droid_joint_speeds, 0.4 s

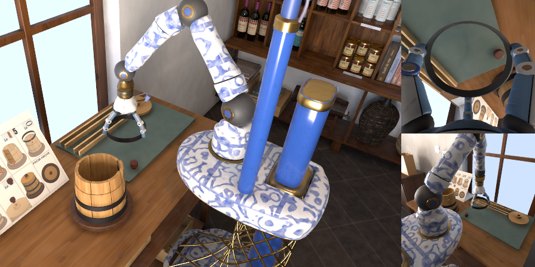R joints 18 38 29 112 -30 37 -90, 491 34 145, 1 -1 -100, -49 87 -1, 142, tips 0 -85 144, 73 42 144, -73 42 144. Torso joints 591. Base. Camera -247 978 1049, 32 -73 -61, -88 -47 10

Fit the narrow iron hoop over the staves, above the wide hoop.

[-0.20, -0.42, 0.28, 0.04, 0.30, 0.36, 0.22, 0.03, 0.000, 0.000, 0.000, 0.000, 0.000, 0.000, 0.000, 0.000, 0.000, 0.000, 0.000, 0.000, 0.000]
